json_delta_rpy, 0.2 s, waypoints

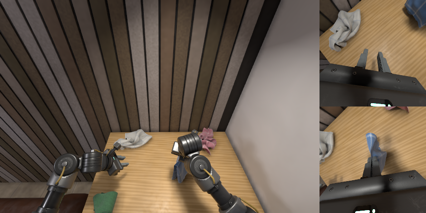R 536 -111 983, 36 0 -93, -31 -95 -11, 2. L 533 183 939, 49 -39 -78, -79 -57 -21, 28. Base. Head 0 38. Camera 137 0 1610, 79 0 -62, 0 -100 0

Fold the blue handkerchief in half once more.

{"right": {"position": {"x": 0.9, "y": -15.9, "z": 3.8}, "rotation": {"roll": 3.1, "pitch": -0.8, "yaw": -8.5}, "grip": 0.00}, "left": {"position": {"x": -0.1, "y": -0.2, "z": -0.3}}, "base": {"forward": 0.2, "left": 0.0, "turn_left": 0.0}}
